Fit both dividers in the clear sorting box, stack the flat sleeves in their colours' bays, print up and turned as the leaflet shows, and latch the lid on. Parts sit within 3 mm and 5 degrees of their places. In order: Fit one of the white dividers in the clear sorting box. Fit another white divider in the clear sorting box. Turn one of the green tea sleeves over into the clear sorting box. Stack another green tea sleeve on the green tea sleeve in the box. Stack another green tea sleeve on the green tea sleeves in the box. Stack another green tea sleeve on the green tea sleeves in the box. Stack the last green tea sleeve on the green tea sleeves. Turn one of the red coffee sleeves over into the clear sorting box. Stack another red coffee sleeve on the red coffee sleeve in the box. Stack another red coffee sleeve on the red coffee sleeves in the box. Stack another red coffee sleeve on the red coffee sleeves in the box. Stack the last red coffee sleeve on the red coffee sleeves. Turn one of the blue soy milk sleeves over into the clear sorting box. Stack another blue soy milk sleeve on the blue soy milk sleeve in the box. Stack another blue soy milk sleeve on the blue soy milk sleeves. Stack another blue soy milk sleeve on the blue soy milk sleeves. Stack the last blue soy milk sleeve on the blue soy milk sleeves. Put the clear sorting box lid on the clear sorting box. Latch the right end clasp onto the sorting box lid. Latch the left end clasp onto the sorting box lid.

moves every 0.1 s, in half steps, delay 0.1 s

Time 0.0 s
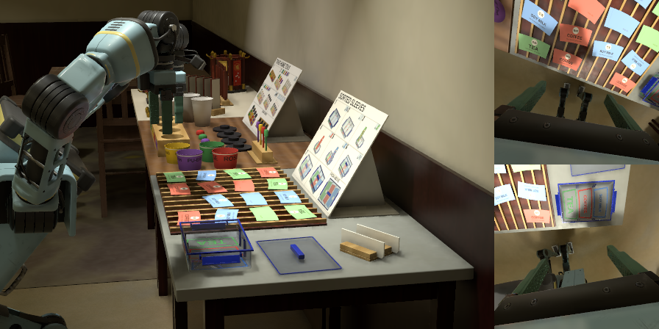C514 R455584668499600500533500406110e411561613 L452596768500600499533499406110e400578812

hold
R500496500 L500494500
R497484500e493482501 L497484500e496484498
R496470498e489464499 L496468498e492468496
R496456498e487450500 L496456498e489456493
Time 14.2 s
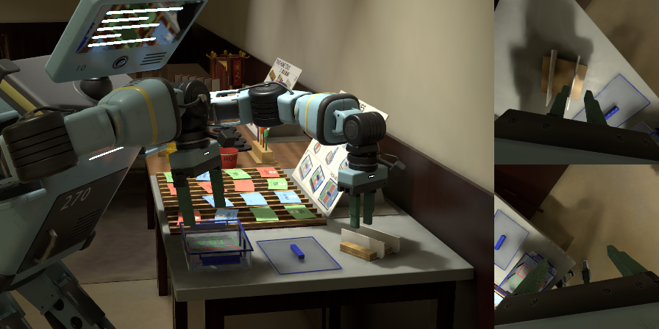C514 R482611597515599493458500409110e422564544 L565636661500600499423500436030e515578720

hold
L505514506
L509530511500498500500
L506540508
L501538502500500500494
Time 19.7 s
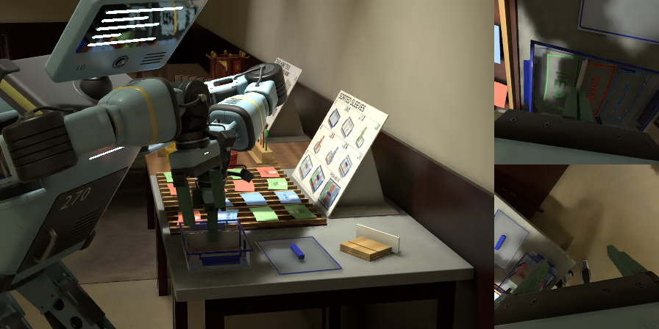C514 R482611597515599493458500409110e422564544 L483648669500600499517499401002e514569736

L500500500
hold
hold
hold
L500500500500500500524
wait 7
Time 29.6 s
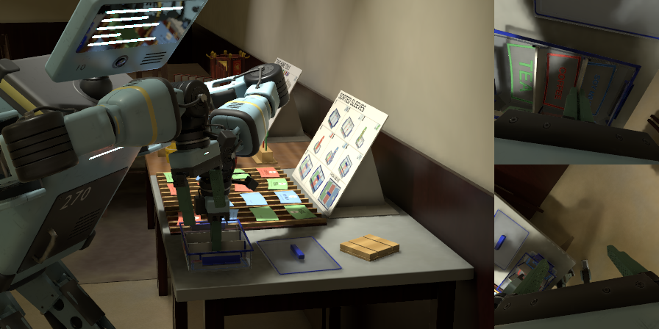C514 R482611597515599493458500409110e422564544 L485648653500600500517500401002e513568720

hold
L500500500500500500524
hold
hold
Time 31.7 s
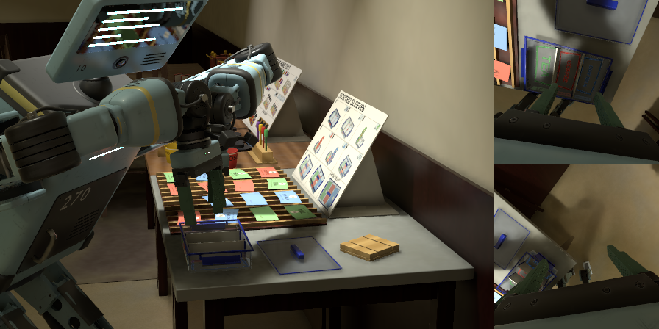C514 R483611599515599493460500408110e422564544 L484623654500600500519500402068e508556726

B473476556
L497498500 B470474562
B471475560
B476479550
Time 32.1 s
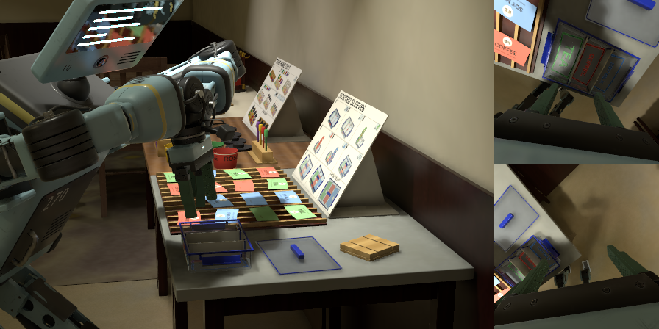C514 R479611611516599496476500403110e429564547 L472623666500600500535499406068e486556739

B483485535
B492493516
hold
hold
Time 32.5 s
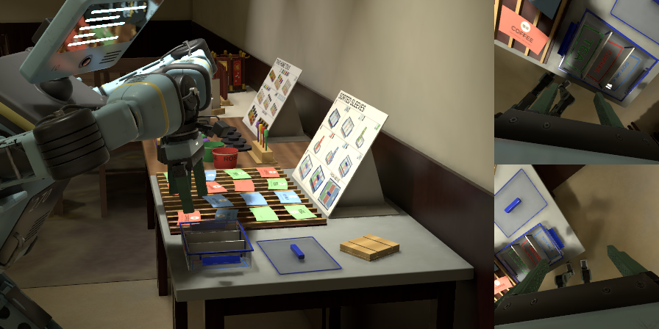C514 R476611616517599497485500401110e434564549 L464623670500600500543499410068e468556747

hold
hold
hold
hold
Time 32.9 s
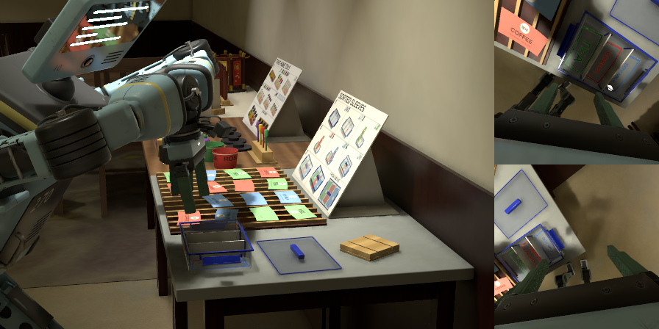C514 R477611616517599497484500401110e434564549 L465623671500600500543500410068e469556747

hold
L510502515500492500500
L522506531500480500500
L536510551500468500500
L546512563500460500500
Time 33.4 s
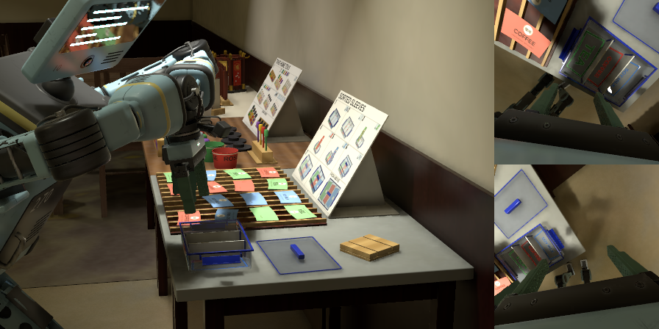C514 R477611616517599497484500401110e434564549 L467624674500600500549500413068e468556750

L554514574500454500500
L558516582500450500500e472512568
L560516585500446500500
L562514584502446499500
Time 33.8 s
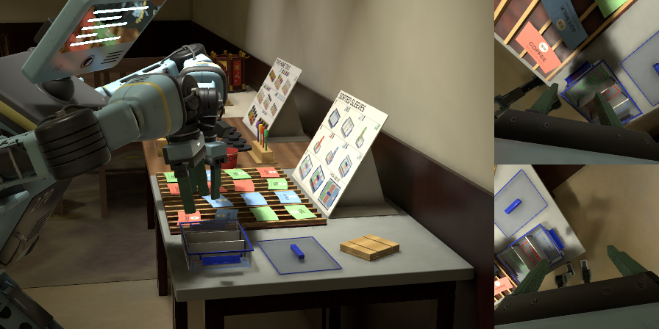C514 R477611616517599497484500401110e434564549 L478627690500600500575500434068e464560764

L561516582502448499500
L562516584500448500500
L560516585500448500500
L560516585502448499500e478514533
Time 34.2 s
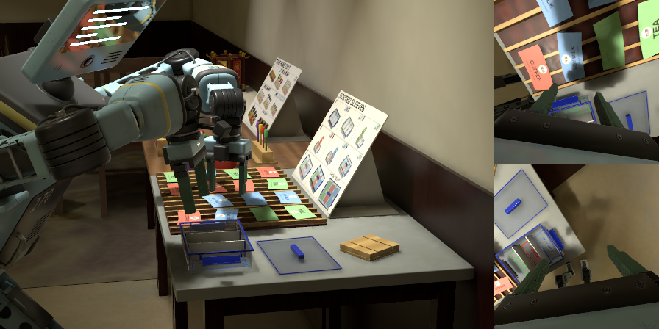C514 R477611616517599497484500401110e434564549 L492630708500600499595500469068e458565776

L561516582502448499500e480508526
L559518581500448500500
L549532568500456500500
L537546553502468499500
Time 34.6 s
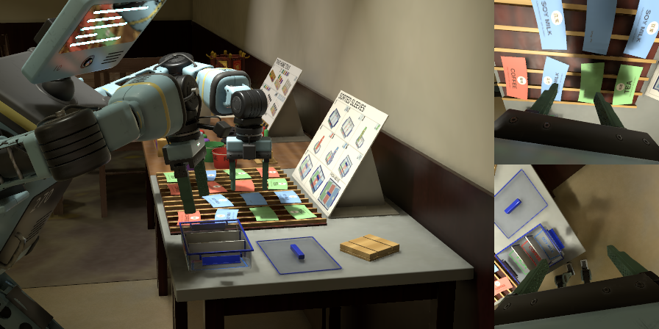C514 R477611616517599497484500401110e434565549 L504634726500600499600501508068e454568783

L520546528502482499500
L507538509
L501520502
hold
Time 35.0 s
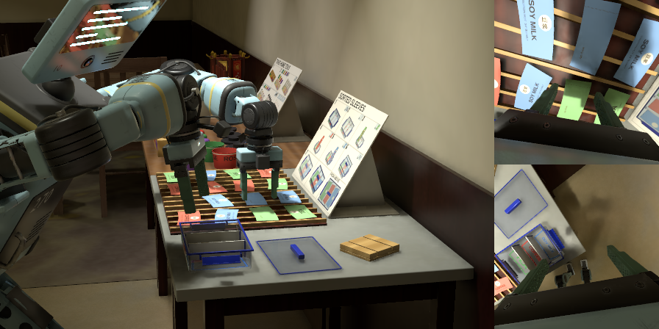C514 R477611616517599497484500401110e434565549 L509643733500600500597500524068e454573784

hold
L500500497
hold
hold
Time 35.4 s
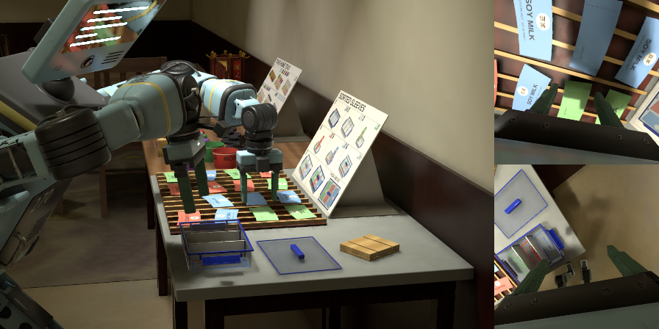C514 R477611616517599497484500401110e434565549 L509644733500600500597500523068e454573784

hold
L502512503500502500500
L504524505500504500500
L502528503500504500500
L501524502500502500497
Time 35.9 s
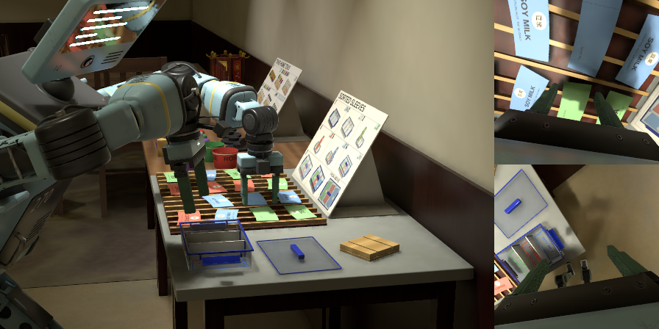C514 R477611616517599497484500401110e434565549 L510646734500600500598500522068e454574784

L500518500500500500496e502502499
L500514500e502500499
L500506500500500500497e500500500
Le500500500
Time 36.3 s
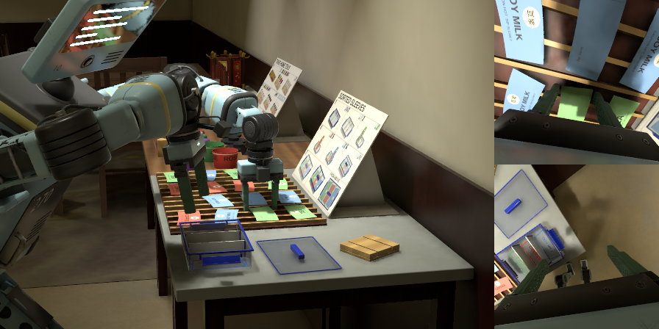C514 R477611616517599497484500401110e434564549 L510650734500600500598500521064e455575784

L500500500500500500497
hold
L500500500500500500497
hold
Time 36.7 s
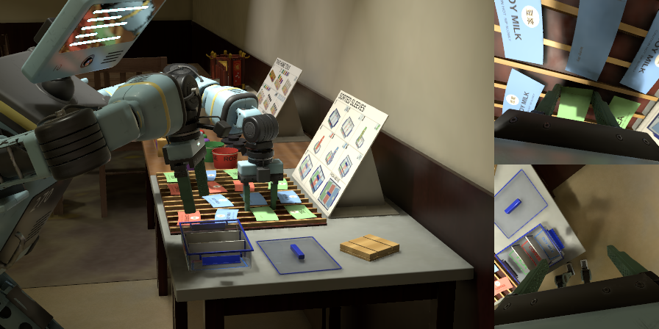C514 R477611616517599497484500401110e434564549 L510651734500600500598500521056e455575784

hold
R503496500506496495462 L500478500
R505494503513490490500 L498454497498500501500
R508488504520484484500 L490430475490500503500
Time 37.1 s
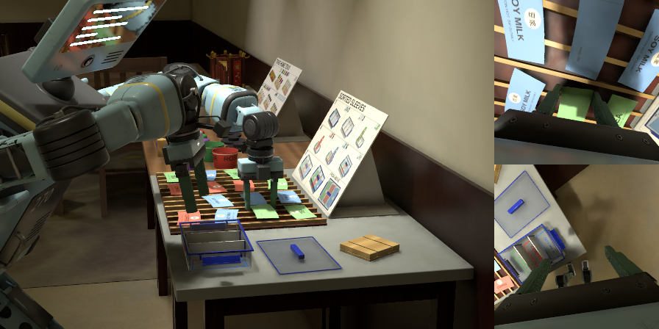C514 R478610617519598500486503401095e433565548 L510648734500600500598500521056e455575784

R509486505527478479500 L482418448478498505500e490474503
R511482504531474475500 L470432414463496509500e493486503
R512480506533472474500 L460452389452496513500e500500500
R512478506534472473500 L455466377447496514500
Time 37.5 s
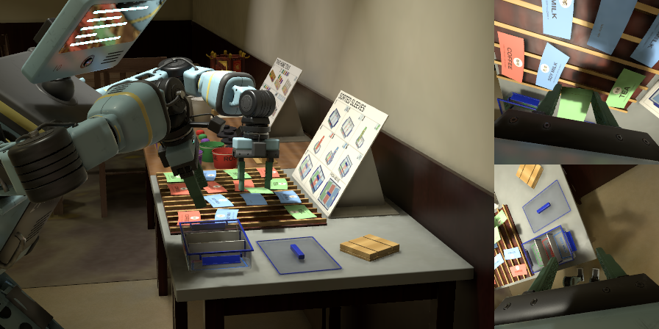C514 R479607618532591524505524403072e426570540 L505633720495598479597509522056e453571785

R511478507534470473500 L456468374446496512500
R509478508534470473500 L456468374444496514500
R509476508534472473500 L457466376444496514500e511524494
R508474507536472471500 L455464377443494515500
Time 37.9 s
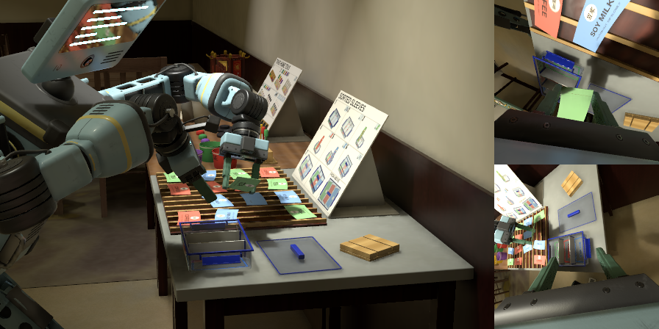C514 R482602620541574554533544416072e415580531 L496625693488581443595526517056e454575785

R507474505536470471500e460536478 L455462377443494515500
R505474503534470473500e472538487 L455460377444496514500
R505474503534470473500e481544492 L457462378444496514500
R505476503534470473500 L458462380444494514500
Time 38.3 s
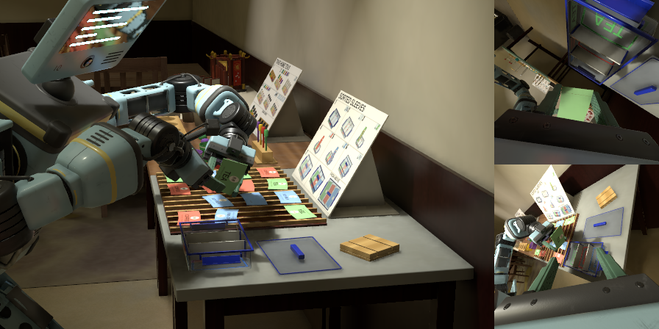C514 R483596621538548579558554439072e408588526 L486617667483551416591540507056e458581781

R505472503536472471500 L460460383444494514500
R502474503536472471500 L462462395449496513500e527604448
R501474504534472473500 L469468410455496511500e518614445
R503476513530474476500 L476476432465496507500e508598450
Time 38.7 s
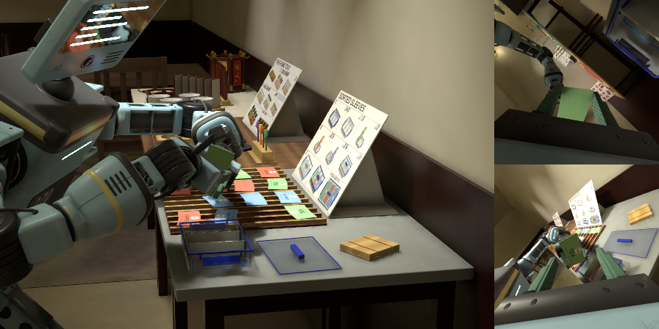C514 R484590621527517595579552468072e407600527 L478609643483515403587549492056e465598772

R504480525525480480500e539566536 L485484458477496506500
R505488535516488488500e537558537 L492490481487498503500
R505498535e528536529 L498498494
R502498522502498499500
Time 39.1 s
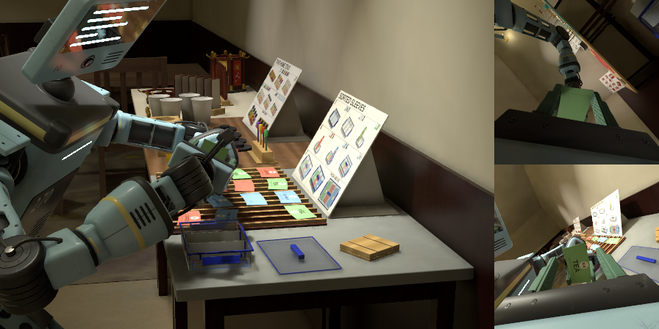C514 R485587627516500599588545486072e414613534 L476606636485500401586550487056e466612764

hold
hold
hold
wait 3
R497504522498500501500
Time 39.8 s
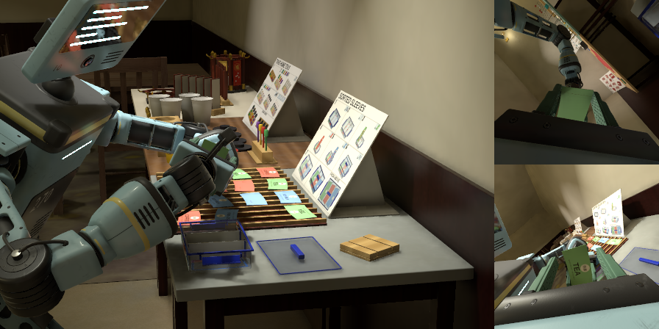C514 R485587628515500599588545487072e416615535 L476606636485500401586550487056e466613764

R495506542498500501497
R498504545498500501500
R503502536
R502502522500500500497
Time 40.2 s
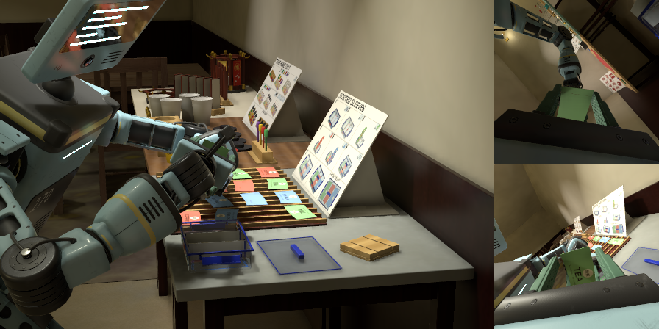C514 R485588636515501599588546486069e419615537 L476606636485500401586550487056e466613764

hold
R500500500500500500497
hold
R500500500500500500497
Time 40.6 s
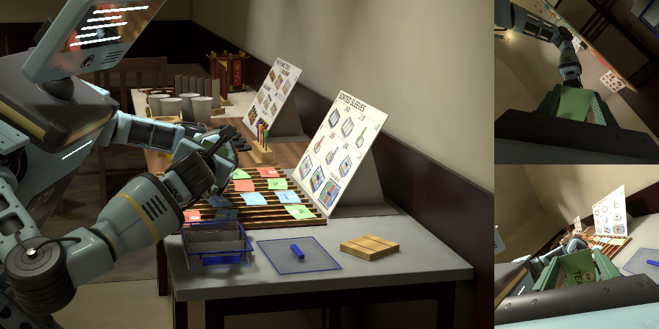C514 R485588638515501599588546486063e420615538 L476606636485500401586550487056e466613764

hold
R500500500500500500497
hold
R500500500500500500497
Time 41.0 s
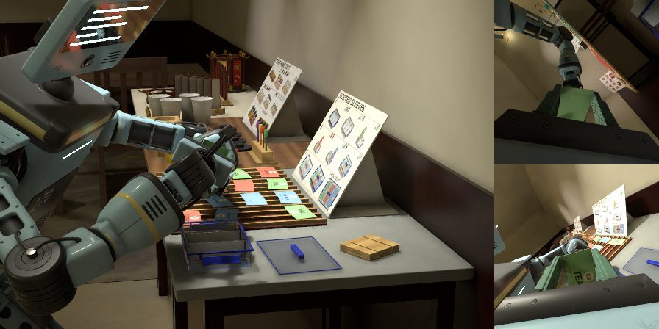C514 R485588638515501599588546486057e420615538 L476606636485500401586550487056e466613764

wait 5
L500500500500500500514
hold
hold
hold
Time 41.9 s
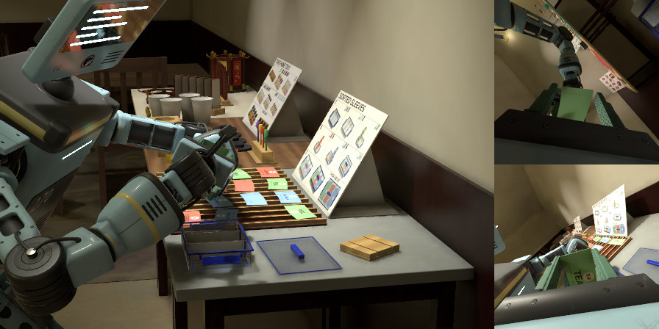C514 R485588638515501599588546486056e420615538 L476606636485500401586550487070e466613764

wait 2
L502500522
R500500497 L507500548500500497497
R498500481498500501500 L517506566506502485500
R496506470494502502500 L526510571513502472500
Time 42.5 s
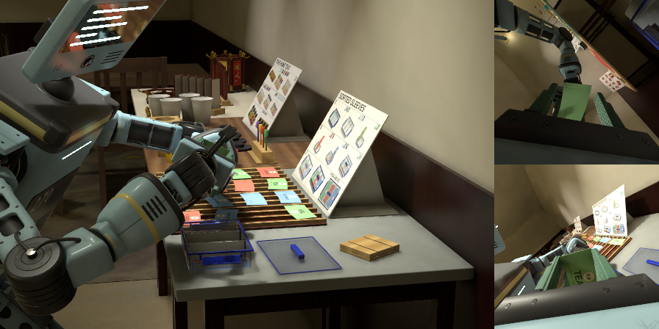C514 R485588637515501599588546486056e420615538 L477606642485501401587548487067e463613768

R501520494482510509500 L529516556520502458500
R505534532468516515500 L530518540523502451500
R510544554459522520500e530410496 L531518532523504448500
R513548561456524522500 L532518533524506447500
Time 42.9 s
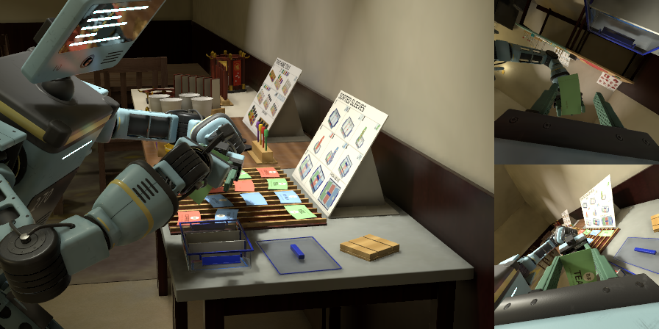C514 R485593639522519596582549471056e419609535 L483609653487520403597520491067e460606777

R512548560456524522500 L532518533523508448500
R510548561456526522500 L533518532522510447500e499466508
R509548559456526522500 L535518534520512448500
R508546558456526522500 L533516535520514448500
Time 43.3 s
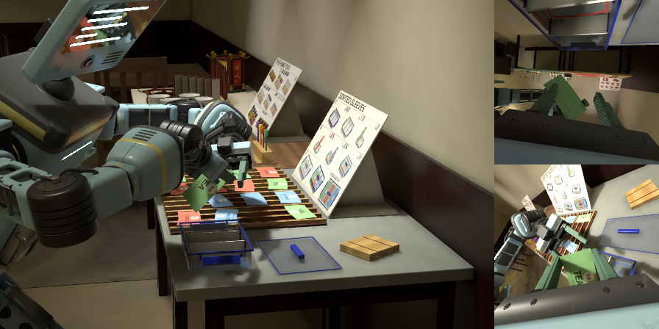C514 R487604652532552579566547442056e430589540 L490613661492540409597483484067e460598779

R509546557456526522500 L534518537520516448500
R508544558456526522500 L536516535520520448500
R505544557456526522500e558438617 L537516537520522451500
R504544556456526522500e550444629 L537516537518524452500
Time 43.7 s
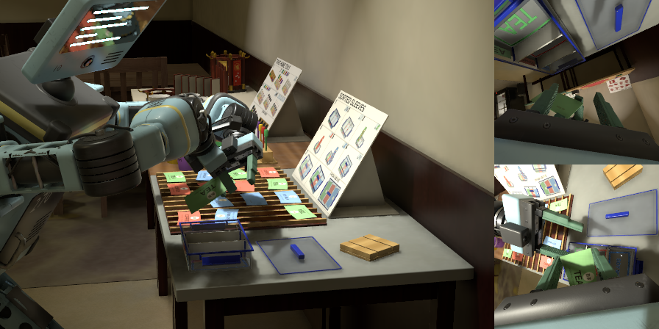C514 R489614664534579551547533418056e445575560 L497617668499555416581452467067e459595780

R504542556455524523500e542460643 L536516538518526452500
R502542554457524524500e531474644 L536516538519528454500
R500538551462522520500 L536516538519530457500
R499534544467518516500 L536514538518532458500
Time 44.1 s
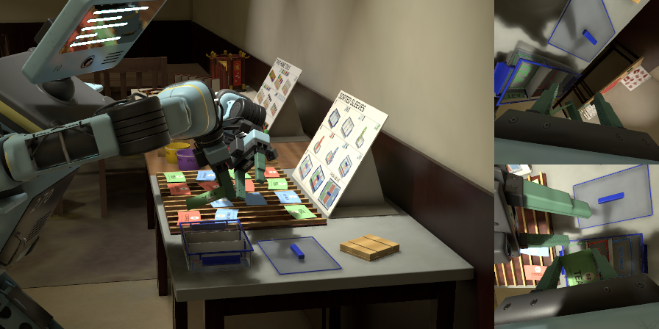C514 R490623676525595516526509404056e454566589 L505620677504566425552434445067e459594781

R498534527478510510500 L536514538519536459500
R500532513491504505500 L536516538520538461500e507492492
R501522502498502501500 L534516537520540464500e507490492
L534514537521542465500
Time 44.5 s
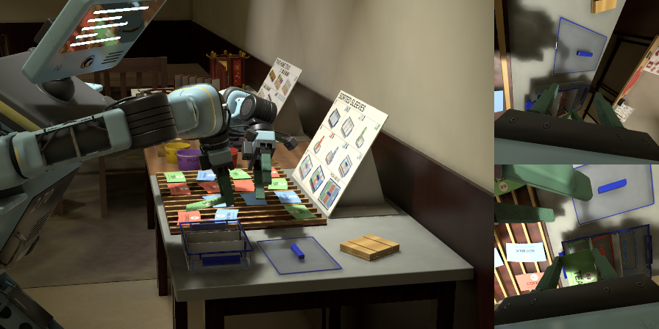C514 R490630681519598501519497402056e455567607 L513623685506574433514433427067e460594780

L533516538521544468500
L534516539520544471500
L534516539523546474500
L533512538524546476500
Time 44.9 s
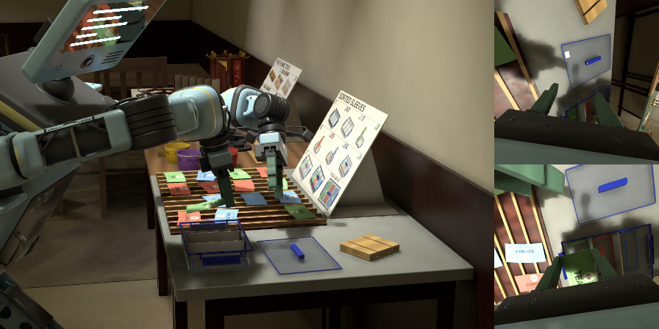C514 R490630681519598501519497402056e456567607 L520627694503583444475446420067e462593777

L532514536525548477500
L530514538525548480500
L530514538526548482500e519484469
L531514539528548483500e516478472
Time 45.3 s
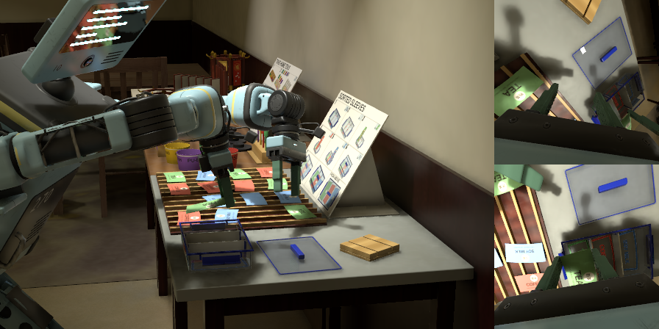C514 R490630681520598501519497402056e456567607 L527630702499591459440467427067e466592771

L530512538527548486500
L530512538528548488500
L530510538530550489500
L528514539531548491500
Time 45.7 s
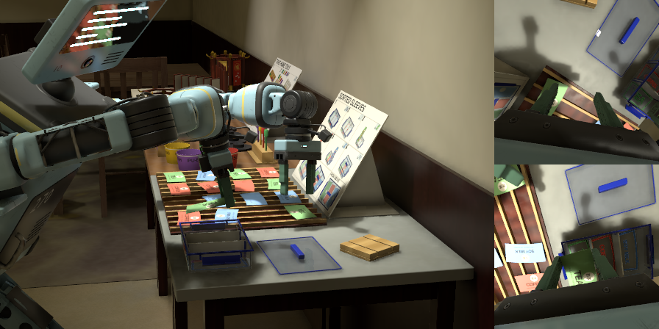C514 R490630681520598501519497402056e456568607 L533632710498598480415488450067e470588764

L526526533528542493500
L521540527523534494500
L512546516515520496500
L505540506506508498500
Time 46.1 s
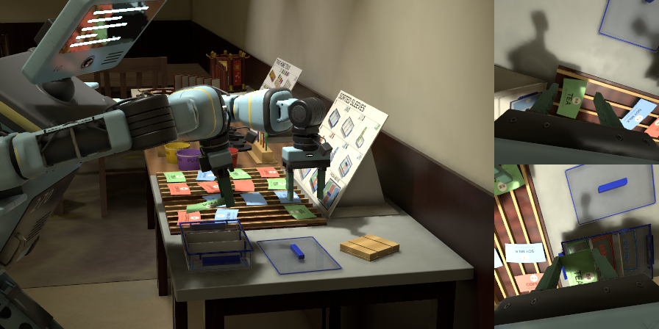C514 R490630681520598501519498402056e456568607 L538639717499600499403499475067e473588757

L501524502
hold
hold
hold
hold
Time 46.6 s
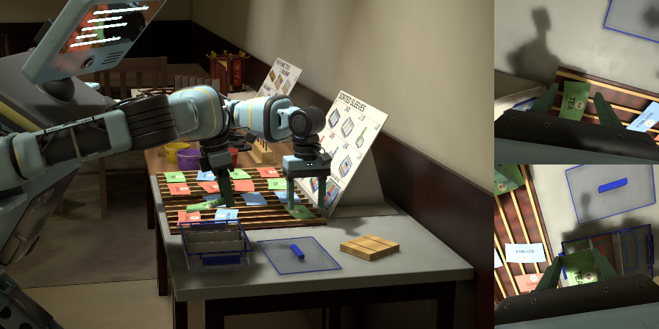C514 R490630681520598501519498402056e456568607 L538643717500600500403500477067e473590757

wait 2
R500516497500498500500
R501532494501496502500
R499542496
R499544498500498500500
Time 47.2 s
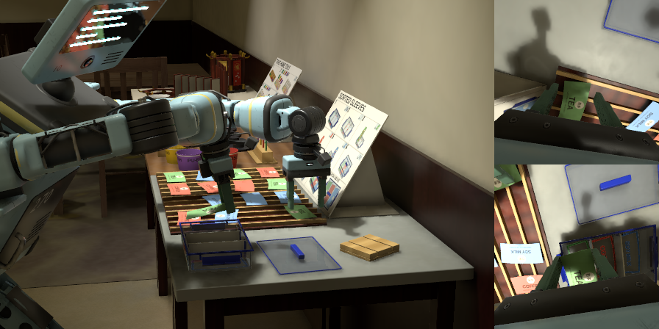C514 R490635680519598502521498402056e456570606 L538643717500600500403500477067e473590757

R500536500
R500526500
R500514500
R498504501500500500512e498494501
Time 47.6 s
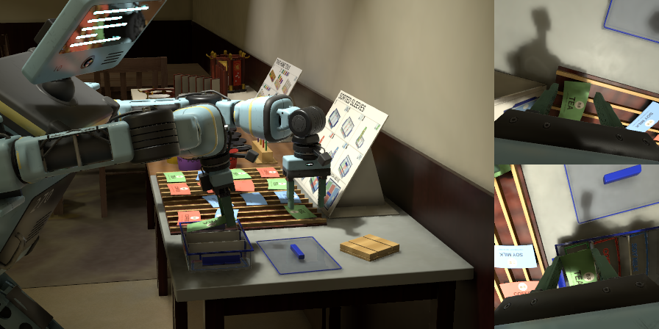C514 R490642680519598502522498402056e457574606 L538643717500600500403500477067e473590757

hold
hold
hold
hold
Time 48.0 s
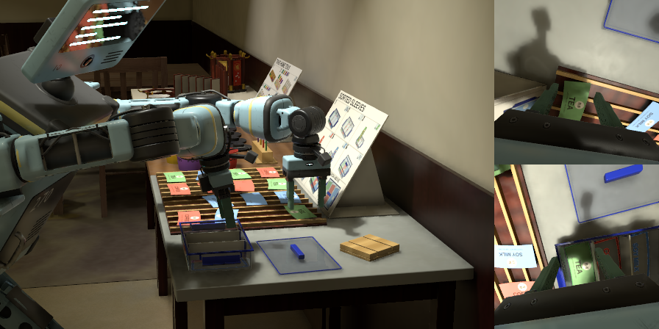C514 R490642680519598502522498402068e457573606 L538643717500600500403500477067e473590757

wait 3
R502480499 L497514502500498500500
R498460491 L495526507
R492454461 L497530505500498500500
R484462423 L500526503
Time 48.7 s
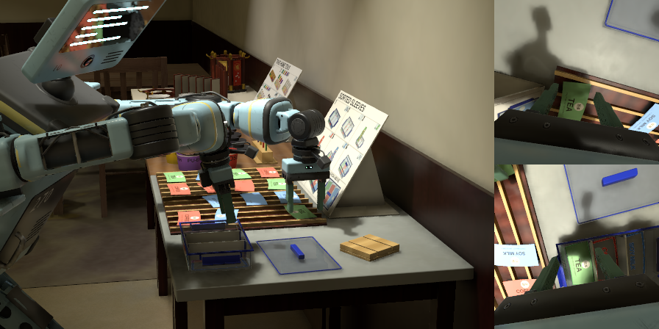C514 R490638680519598502522498402068e457571605 L538646718500600500403500476067e472591758

R480472395e482470394 L500520500
R478476382e474474388 L500514500500500500497
R475478379e465482382 L497508500500500500496
R474480378e456488384 L496504498e498494504
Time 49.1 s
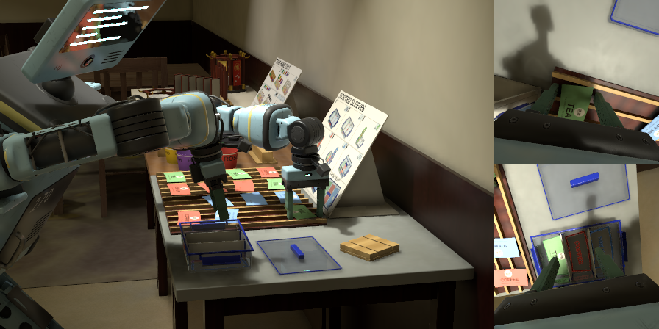C514 R486631659519598502521498402068e453565585 L538650718500600500403500475067e472593758

R474480378e447492386 L497500500500500500497
R475480379e440494392
R479482391 L500500500500500500497
R482486407
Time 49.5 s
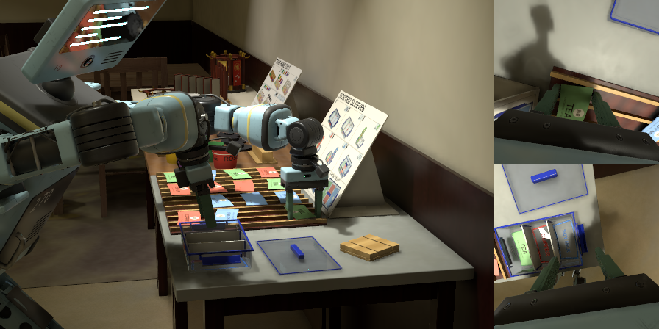C514 R480626633519598503522498402068e442563560 L537651718500600500403500475060e472592759

R486490432 L500500500500500500497
R491494456
R495496478
hold
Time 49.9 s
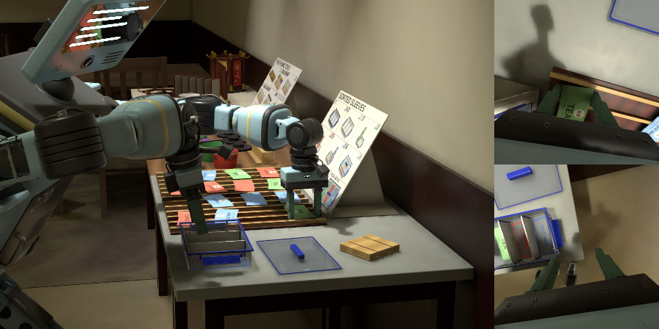C514 R477624618519598503522498402068e432565547 L537651718500600500403500475056e472593759

hold
hold
L500478500
L498454497500498500500
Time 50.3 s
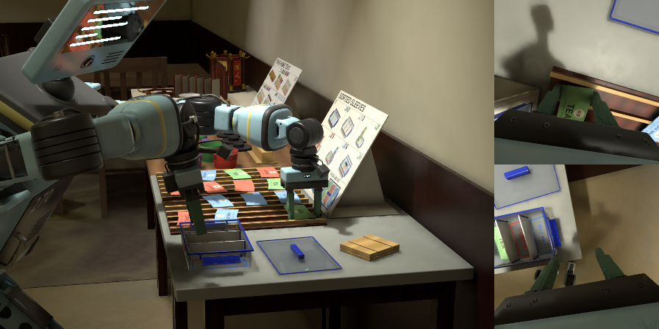C514 R477624617519598502522498402068e432565547 L537651718500600500403500475056e472593759

L486430488499488498500
L473424478498476497500
L457442468496460495500
L446470458495450497500
